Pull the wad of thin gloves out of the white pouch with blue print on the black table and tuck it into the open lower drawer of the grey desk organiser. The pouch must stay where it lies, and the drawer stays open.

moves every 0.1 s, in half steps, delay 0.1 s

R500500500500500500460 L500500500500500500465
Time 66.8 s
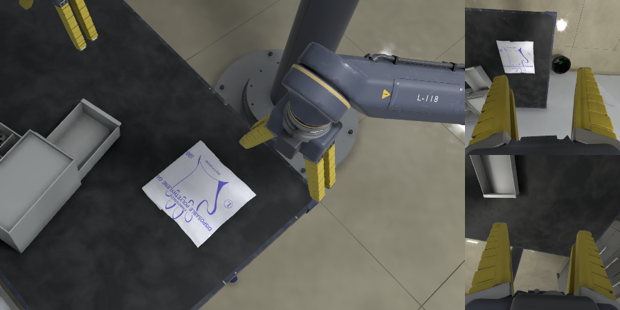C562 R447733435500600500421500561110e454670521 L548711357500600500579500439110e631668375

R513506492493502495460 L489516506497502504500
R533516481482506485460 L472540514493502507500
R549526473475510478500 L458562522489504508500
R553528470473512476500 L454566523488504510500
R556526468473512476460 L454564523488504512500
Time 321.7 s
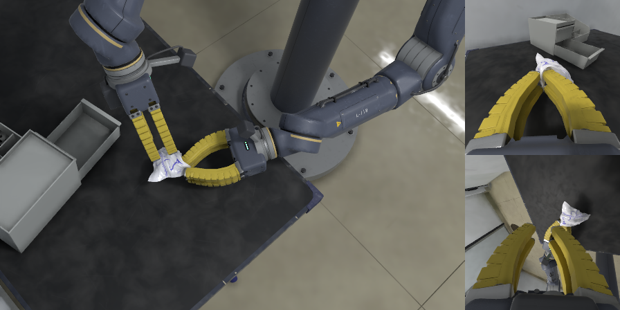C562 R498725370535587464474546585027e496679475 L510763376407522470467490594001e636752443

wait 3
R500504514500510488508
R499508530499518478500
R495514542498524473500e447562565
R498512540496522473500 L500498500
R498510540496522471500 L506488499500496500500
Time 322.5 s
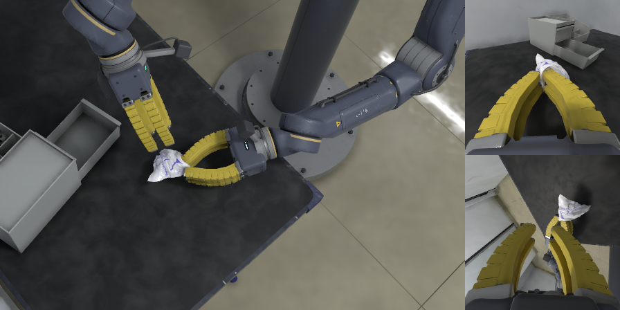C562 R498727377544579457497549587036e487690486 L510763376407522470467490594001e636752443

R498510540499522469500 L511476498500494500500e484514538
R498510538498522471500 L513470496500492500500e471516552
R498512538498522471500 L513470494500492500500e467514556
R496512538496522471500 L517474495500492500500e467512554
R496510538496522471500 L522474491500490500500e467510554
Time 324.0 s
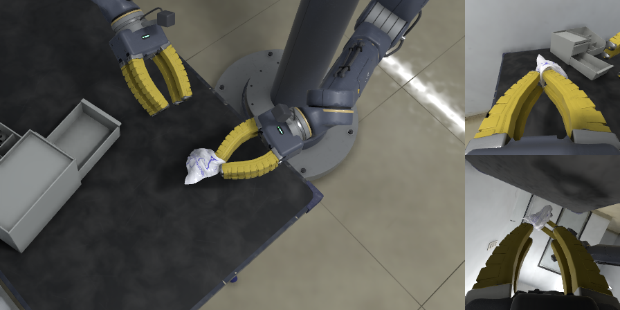C562 R504743399549535420578523558036e490733529 L526746370415522451449490585001e617756471

R531540509497526467500
R531540509497526469500
R533540507496526471500
R529538507496526471500
R519524505499516482500
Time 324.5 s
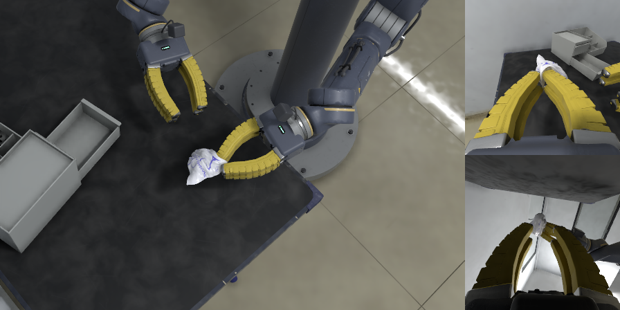C562 R512753401538521410592501539036e507746538 L526746370415522451449490585001e617756471

hold
hold
R502500500500500500500
L500500500502500500500
L500506498512502504500
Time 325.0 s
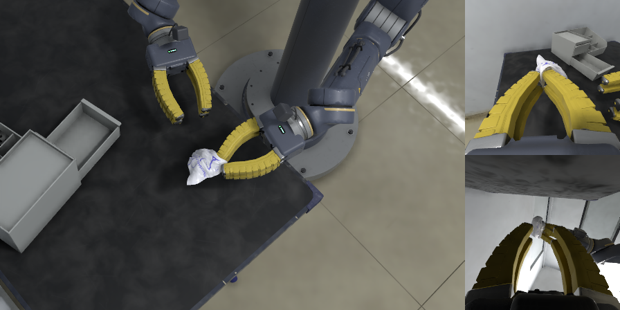C562 R512753401537521410593500538036e509747539 L526746370415522451448490585001e617756471

L501510496519506509500
L501512496524508512500
L501514496524510512500
L501512496525510510500
L503514496525508510500
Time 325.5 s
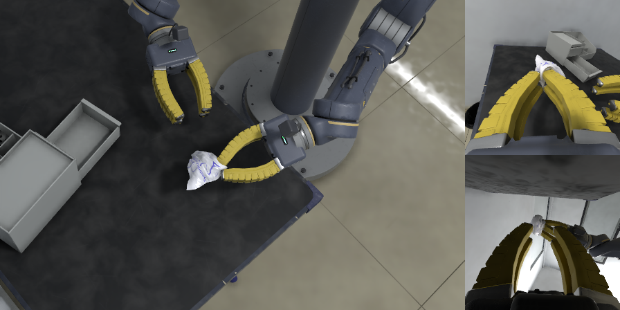C562 R512753401537521410592500538036e509747539 L526749369411523462456469584001e620756465

L500512498525508510500
L501514496525508510500
L501512494524510512500
L501514496524510512500
L501514496525508510500
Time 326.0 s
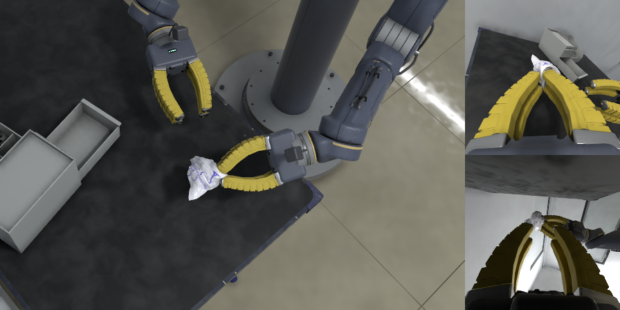C562 R512753401537521410592500538036e509747539 L526753368405521475467445577001e623755458

L501512496525508510500e492494485
L503512496523508510500e448492506
L501508492521506509500e386480529
L498508500515506506500e373472533
L495506503510504504500e418478519
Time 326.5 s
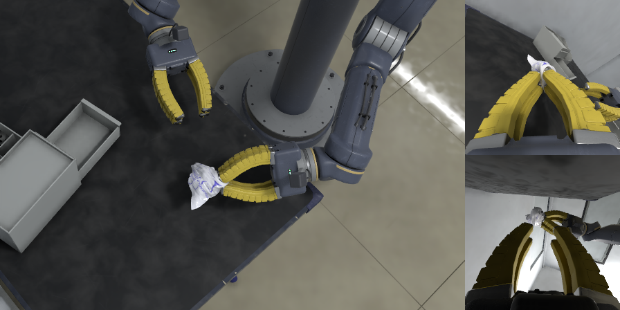C562 R512753401537521410593500538036e509747539 L526755367403517483476431569001e607751460

R500500500
hold
L500500500
hold
hold
hold
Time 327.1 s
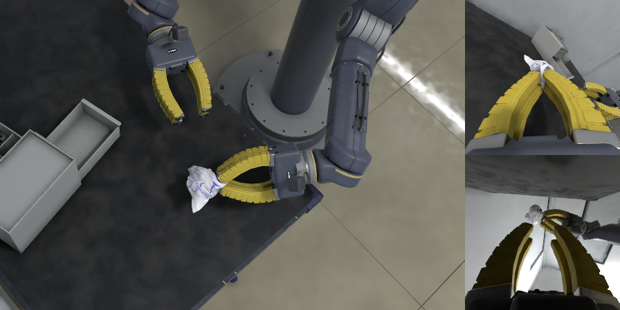C562 R512753401537521410592500538036e509747539 L526755368403517484477430568001e603750461

hold
L502496500487502492500
L502492498474504484500
L504488499469504481500
L504488499469504481500
L504490499469504481500e500500498
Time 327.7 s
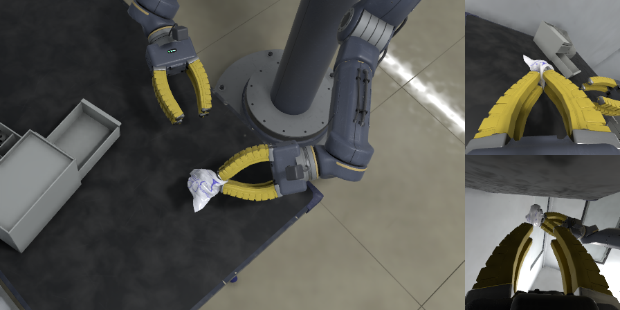C562 R512753401537521410592500538036e509747539 L527753367405527482470451582001e605751460

R500500500500500500493 L505490497469506481500e498498498
R502502498499504504500 L502490498469506481500
R506502499497508508500 L505488497469506481500
R508502499496512510500 L504488499469504481500
R506504499496512512500 L505490497469504481500
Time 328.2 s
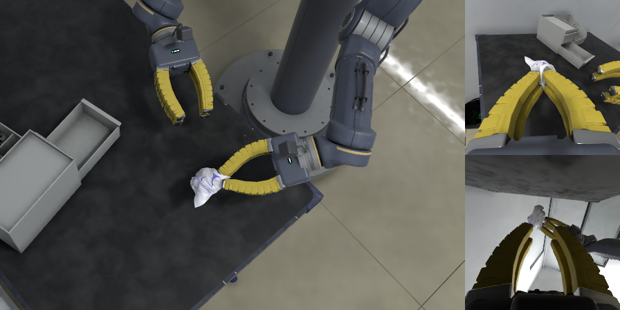C562 R513754401531521407594506532030e512749540 L528750367410537477468481593001e605751460

R506504499496512512500 L502490498471504481500
R506502499496512512500 L505490497471506481500
R506502499496512510500 L502492500477512478500
R504502499496512510500 L502494500486520473500
R506502499498512512500 L500494498490522472500
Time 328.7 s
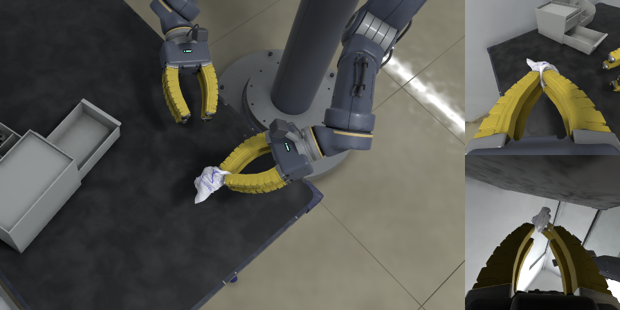C562 R514754401519521404596516522030e520752541 L529748366416550478478506597000e608751456

R508502499498510512500 L502494498492522472500
R506502501496510510500 L502496500493522470500e501482445
R504502501496512510500 L502496498491524470500e497478445
R506502499496512512500 L502496498491524470500
R506504499496512512500 L503496496492522472500
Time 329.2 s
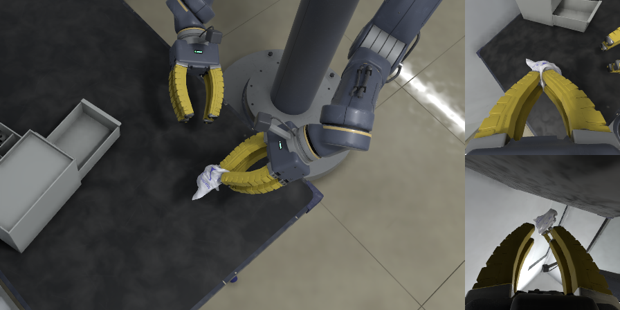C562 R516755401508519402596526513030e532755541 L529747366428569489500517599000e608746442

R504502499496512510500 L500494498492522472500
R508502499496512510500 L502496498493522470500
R506502499496512512500 L502494498491522470500
R506504501498512512500 L502496498491522470500
R506502501498512510500 L502494500492522472500
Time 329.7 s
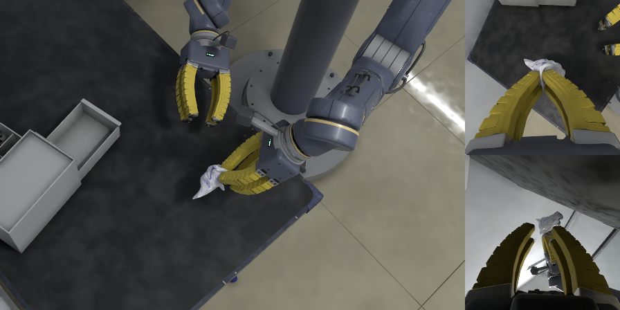C562 R517755401497517402594534503030e544757541 L530746366444583494522521595000e606739430

R508502499496512510500 L505494497492524472500
R504502499496512512500 L502494498493524470500
R506502501498510510500 L502496498491522470500
R504500499499506506500 L502494498491522470500
R502500500 L504494499490522472500
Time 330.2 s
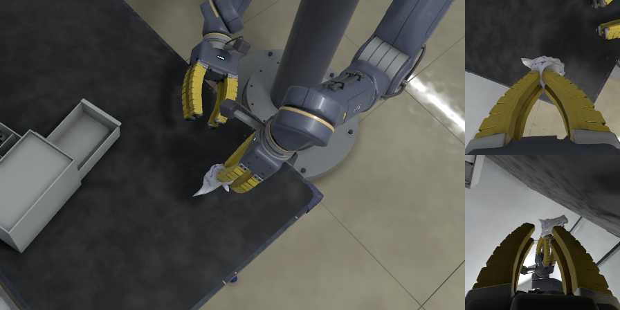C562 R519756401487515402591542495030e555757539 L531745365466594497546519587000e602732422

L503494496492522472500
L502494498493522470500
L503494496491522470500
L500494498490520472500
L502496498495514483500
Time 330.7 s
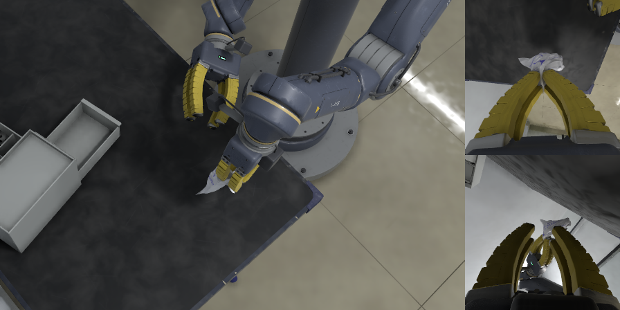C562 R519756401487514402591542494030e555757539 L531744365490599493565512575000e595725418

hold
hold
hold
hold
L498500500e517494482
Le539486460
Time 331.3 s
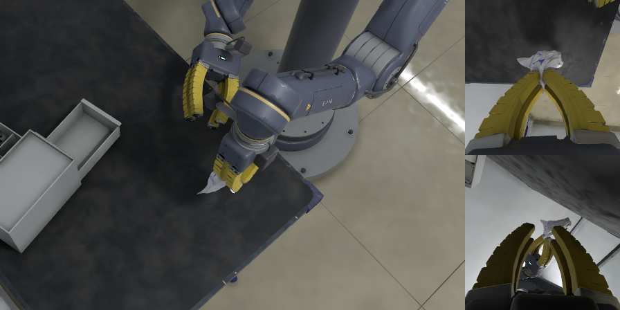C562 R519756401487514402591542494030e555757539 L531743365492599493567511573000e595724417

Le551480447
Le551474445
Le549470447
Le547466447
Le542462450
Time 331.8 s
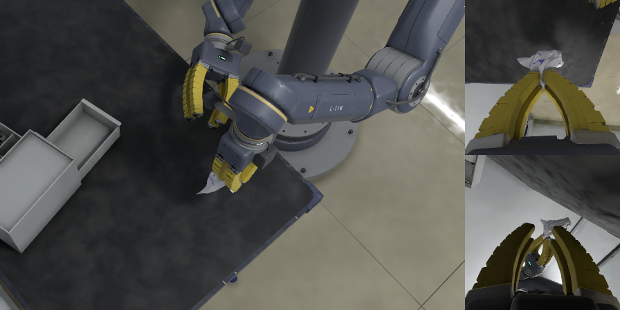C562 R519756401487514402591542494030e555757539 L531743365493599492567511573000e607718404

Le540458452
Le536456453
Le533452457
Le529450458
Le526448462
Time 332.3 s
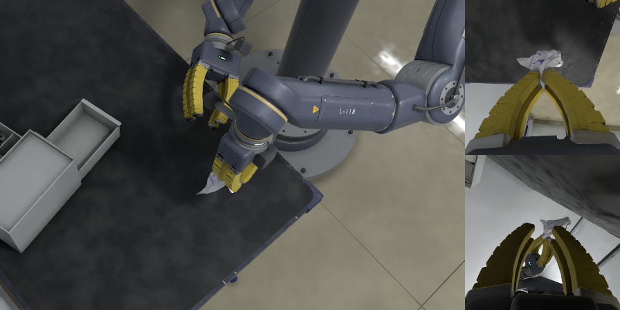C562 R519756401487514402591542494030e555757539 L531744364493599492567511573000e616706392

Le522448463
Le519446467
Le517444468
Le513444472
L500498500e510442473
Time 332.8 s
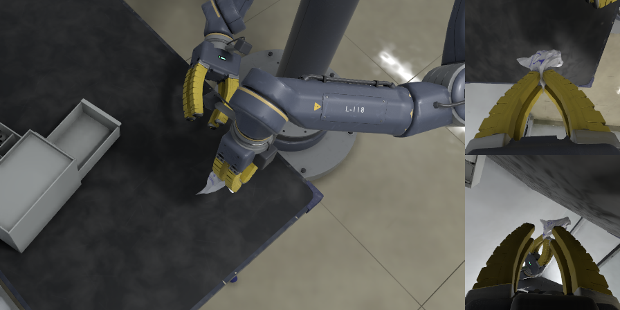C562 R519756401487514402591542494030e555757539 L531744364493599492567511573000e620692384

Le508442475
Le505442479
L505490509e507452483
L510476524e514466486
L511468532e514458486
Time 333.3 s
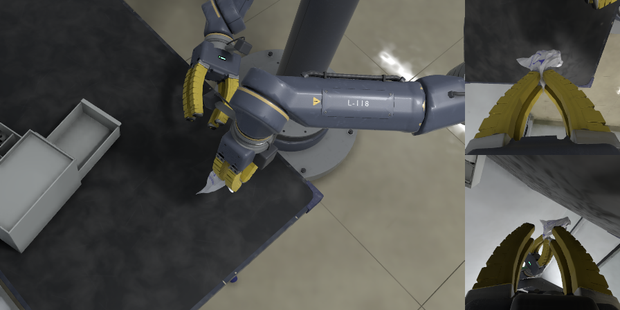C562 R519756401487514402591542494030e555757539 L532741367493599492567511573000e623680379

L509466534e507422479
R500500500498500500500 L509468532e502378476
R501500496497496495500 L513466534e493354481
R501500494496492489500 L515464535e487352492
R501498494496488487500 L515462535e481360503
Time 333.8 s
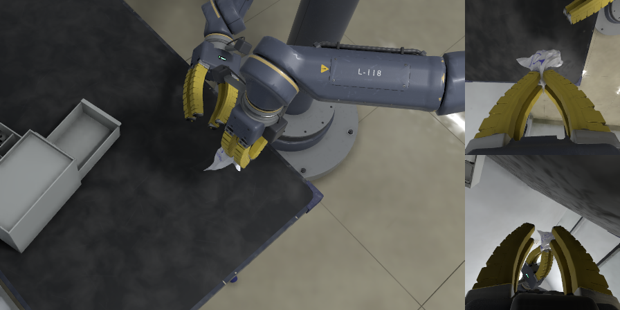C562 R519756400490513401592538496030e551757540 L535733375492599492567511573000e623651375

R503498494496488487500 L513466530500506498500e482386509
R501500494494488487500 L507478519499528496500e491440507
R503500494494488487500 L503494507499550496500e500490502
R501500494496488487500 L500500500497568493500
R503498494496488487500 L500500500495578493500
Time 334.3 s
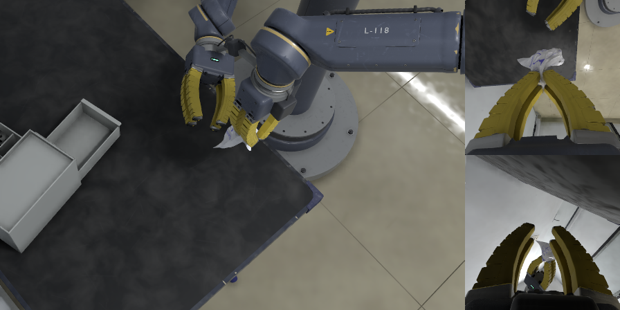C562 R519756399500509400596529503030e535756542 L537729380492599492583510555000e621637376

R503498494494488487500 L500500500495582493500
R503498494494488487500 L500500500495582493500
R503496492494488487500 L500500500495582495500
R505494493496488489500 L500500500493582495500
R507494491494488489500 L500500500493580495500
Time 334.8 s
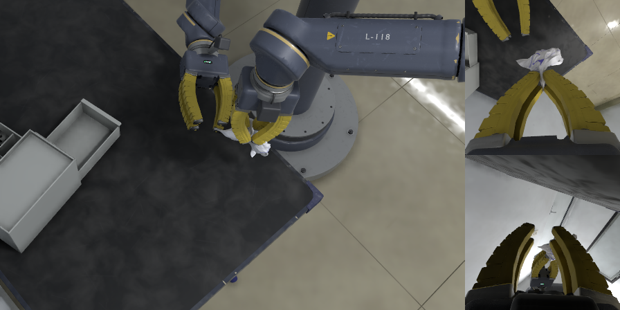C562 R520755397512504401598517512030e514750542 L537729379493599493598506479000e623643375

R503500494496488487500e341406467 L500500502493578493500
R490508498498490488500e359400457 L498500500495580493500
R496502499498488488500e396410455 L500500498495582493500
R501498496496488487500 L500500500495582495500
R501500496496488487500 L500500500493582495500
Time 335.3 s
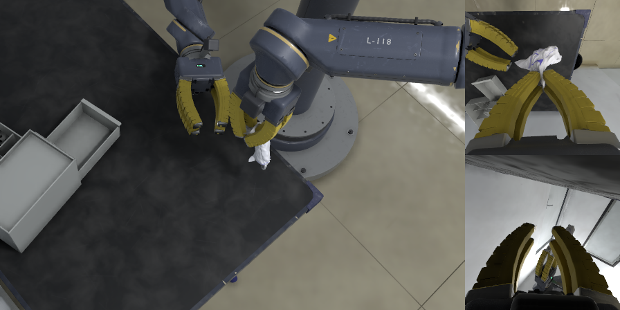C562 R520755395521498402598506521030e484729532 L537729380493599493560498420000e624647374

R505500495496486489500 L500498500493582495500
R503498494496488489500 L502500500493582493500
R503498496497492493500 L500500500495582493500
L500500500495580493500
L500500500493582495500
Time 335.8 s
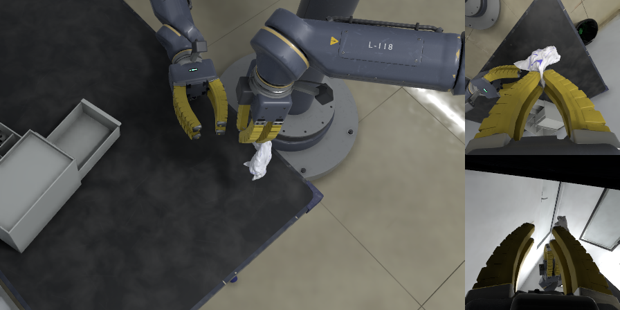C562 R521755395528493404596500528030e480721525 L537728380493599493499493400000e625651374

L500500500493582495500
L500500500493582493500
L500502500495582493500
L500500500495582493500
L500500500493582495500
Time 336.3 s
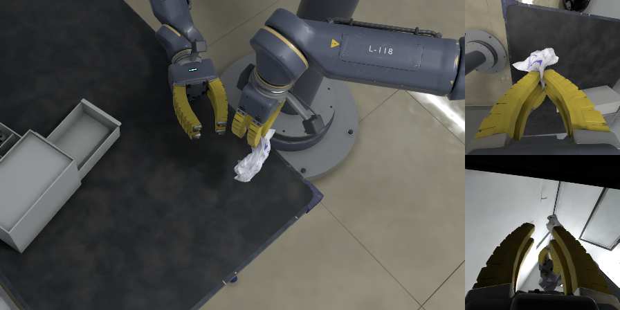C562 R521755395528493404596500528030e480721525 L537729380493599493427490432000e626656374

L500500500493582495500
L500500500495580495500
L500500500495572493500
L500500500495558495500
L500500500496534497500
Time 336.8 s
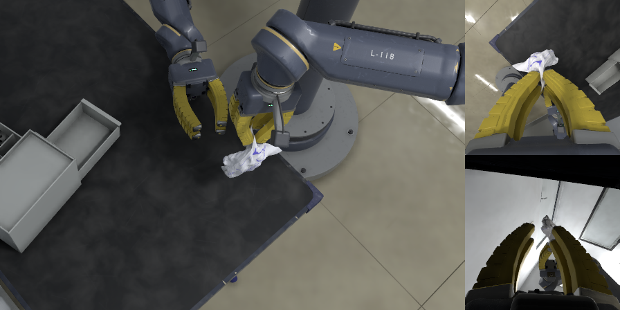C562 R521755395528493404596500528030e480721525 L537729380493599493401492486000e626659375

L500500500
hold
hold
hold
hold
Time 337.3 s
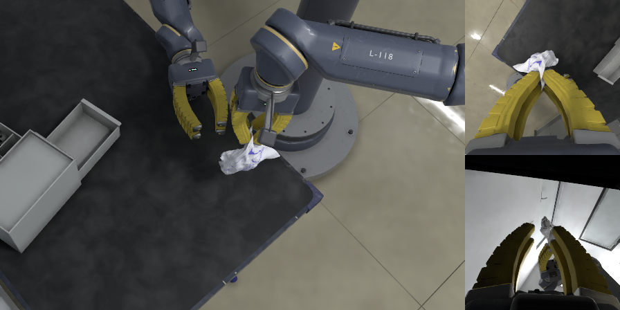C562 R521755395528493404596500528030e480721525 L537729380493599492400492496000e626660375

hold
R503494492498500500493 L500494500
R506488485494500497500 L500488500
R507484481492500497500 L500484500
R507486481494500499500 L500484500
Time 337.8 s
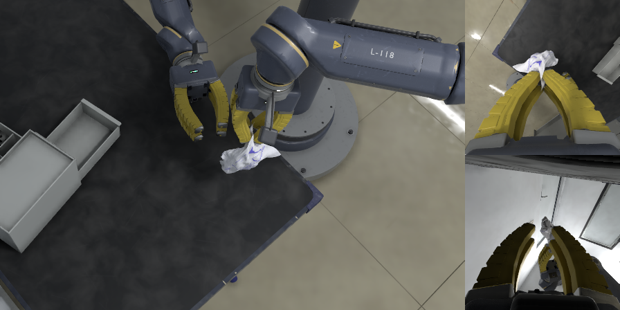C562 R522753392528490405596500528025e481721523 L537727380493599492400492496000e626659374

R507486481494500499500 L500486500
R509486481494500497500 L500486500
R509486481494500497500 L500486500
R509486481494500499500 L500486500
R507486481494500499500 L502486500
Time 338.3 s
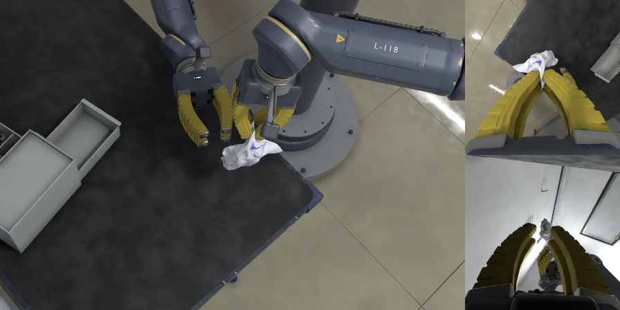C562 R524749387528484405596500529025e484721518 L537723380493599492400492496000e627656374

R507488483494500499500 L500486498
R507486483492500497500 L500484498
R509488483494500497500 L500486500
R506492489
R503496494498500500500 L500498500
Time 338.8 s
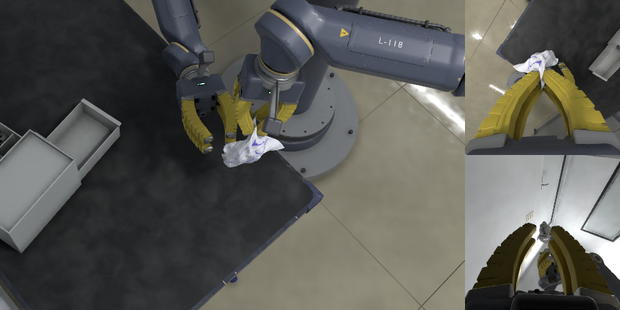C562 R525746383528480406596500529025e487721513 L537720380493599492400492496000e627654374

hold
hold
hold
R501500494
R504498485
R505494479
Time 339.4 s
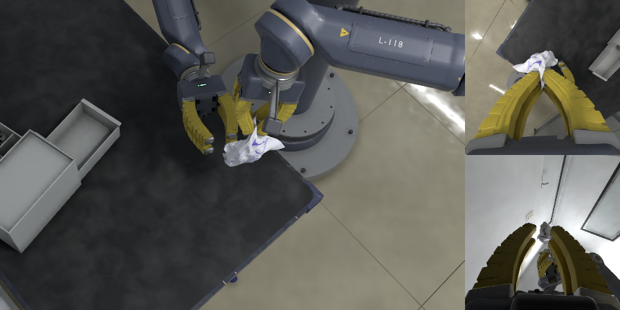C562 R526746382528479406596500529025e488720512 L537720379493599492400492496000e627654374

R505494481
R505494481
R505496481
R505496481
R505496481
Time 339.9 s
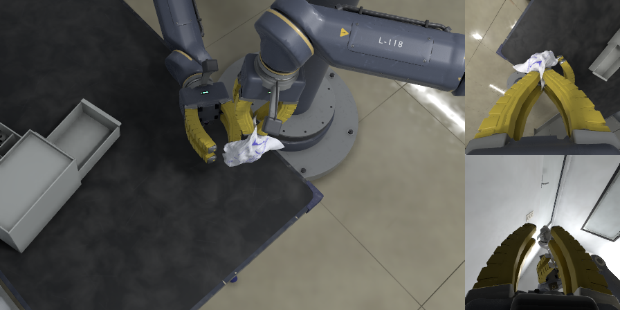C562 R527745377528479406596500529025e490719507 L537720379493599492400492496000e627654374

R505494481
R505496481
R502498488
hold
hold
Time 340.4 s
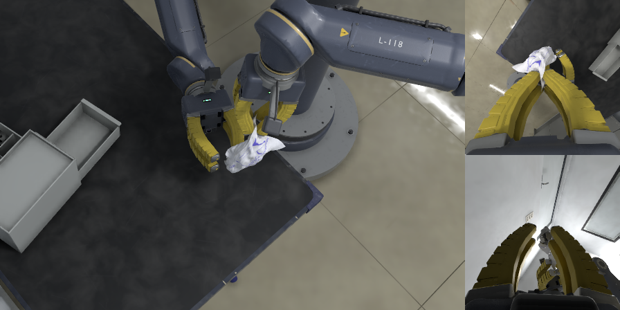C562 R528744373528479406596500529025e492718504 L537720379493599492400492496000e627654374

hold
R500508500500502500495
R500516500
R500520500500500500500
R498518498
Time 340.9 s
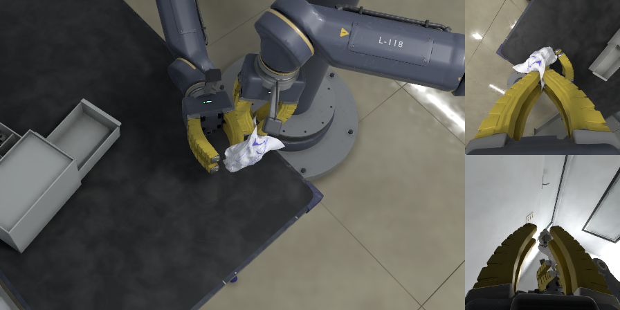C562 R528746373527479406596500528021e494719503 L537720379493599492400492496000e627654374

R500512498
R503506496
R503502494
hold
R500494498
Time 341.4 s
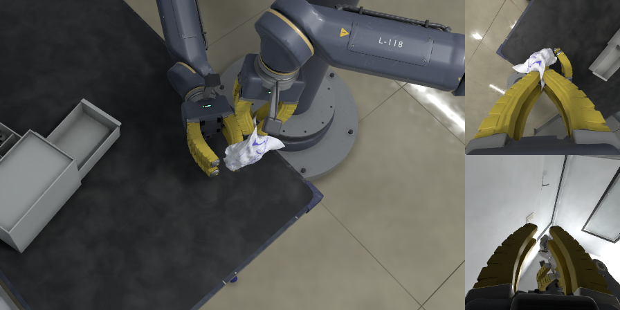C562 R528748372528479406596500528021e495719502 L537720379493599492400492496000e627654374

R500490502
R498488502
R498488502
R500486502
R500486502
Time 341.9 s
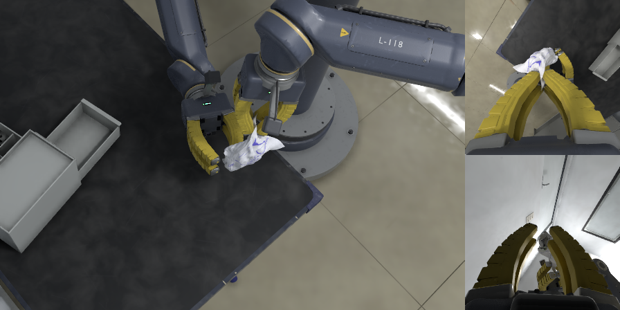C562 R528745372528479406596500528021e493719503 L537720379493599492400492496000e627654374

R500492502
hold
hold
R498498498
R499496494
R499494492
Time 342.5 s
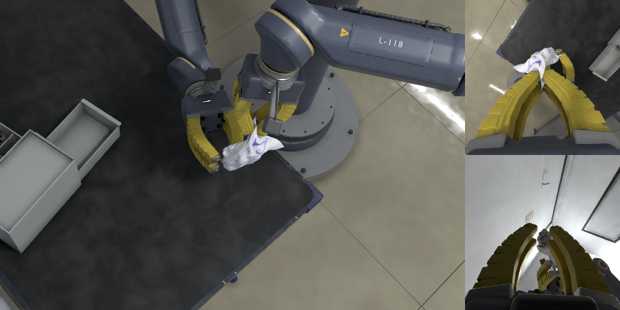C562 R528743372528479406596500528021e493718503 L537720379493599492400492496000e627654374

R499494492
hold
hold
R500500500
R500500500500500500478
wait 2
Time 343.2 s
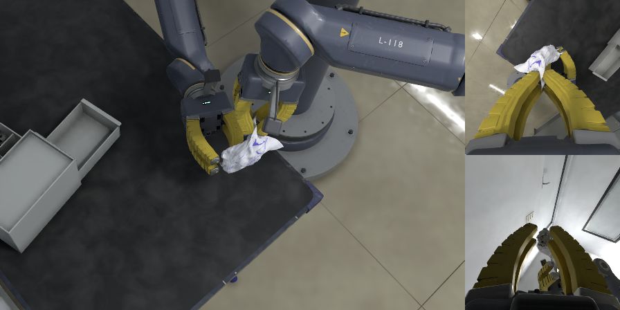C562 R528743371528479406596500528021e493717502 L537720379493599492400492496000e627654374

hold
hold
hold
hold
hold
hold
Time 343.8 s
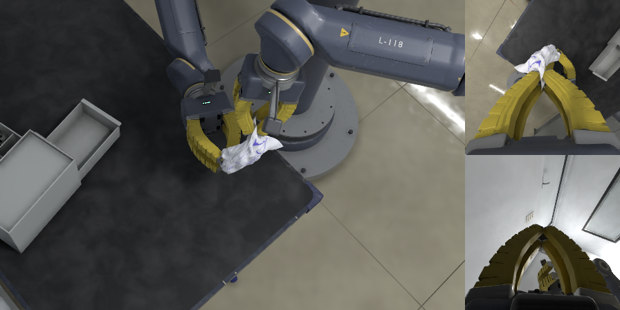C562 R528743371528479406596500528000e493717502 L537720379493599492400492496000e627654374

hold
R499504506
R496508512
R493512517
R493512517
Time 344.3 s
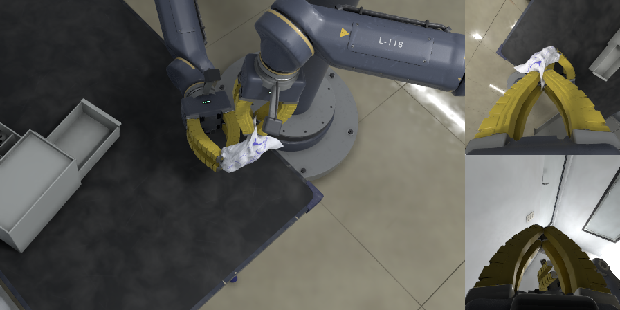C562 R527744373528479406596500528000e492718504 L537720380493599492400492496000e627654374

R496514515
R498512514
R498508510
hold
hold
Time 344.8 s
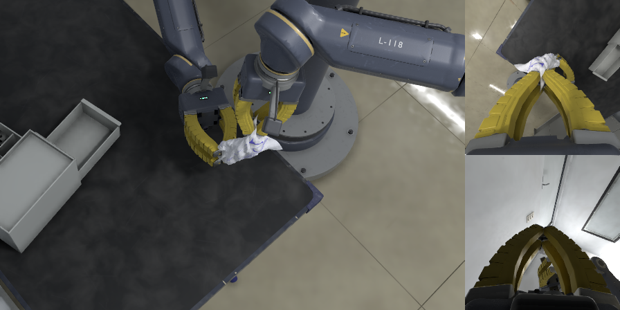C562 R526746376528479406596500528000e491719506 L537720380493599492400492496000e627654374

hold
hold
R495504507504500501500
R490508515506500501500
R487510518508500503500
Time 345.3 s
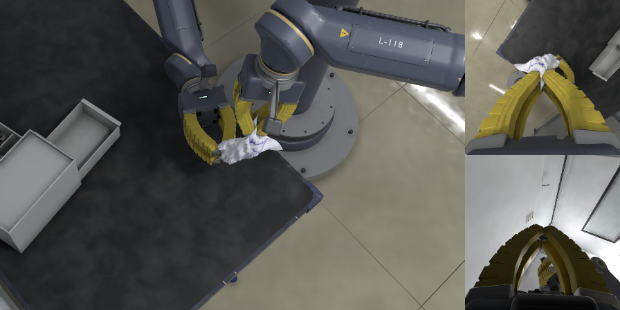C562 R525747378528482406596500528000e490719508 L537720380493599492400492496000e627654374

R489512519508500503500
R487512518506500503500 L500498500
R487512518506500501500
R487512518508500501500
R489508517508500501500
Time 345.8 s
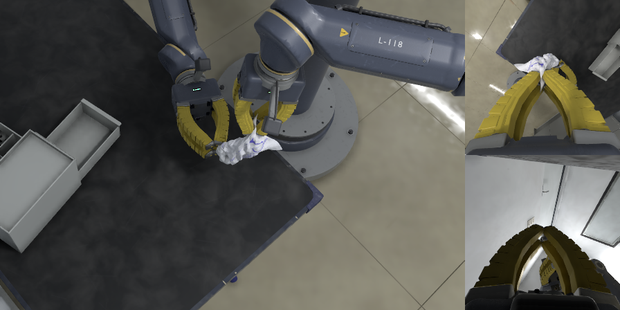C562 R522750382528489405596500528000e485719513 L537720380493599492400492496000e627654374

R492506511
hold
hold
R500500500
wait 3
R502498500500500500532 L501500496500510500500
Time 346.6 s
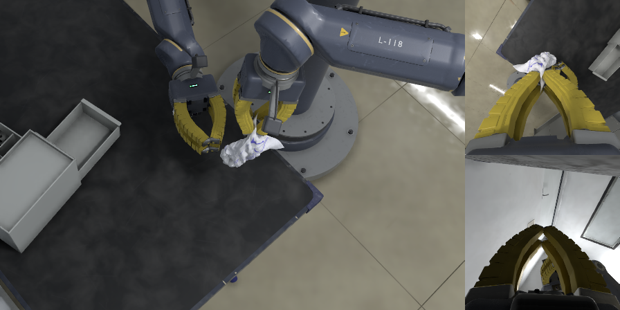C562 R521751383528490405596500528000e484719515 L537720380493599492400492496000e627654374

R504496499 L499500492500520500500
R506494499 L500500490500524500500
R506494499 L500500490500524500500
R504496499 L502500490500524500500
R504494499 L500498490500524500500
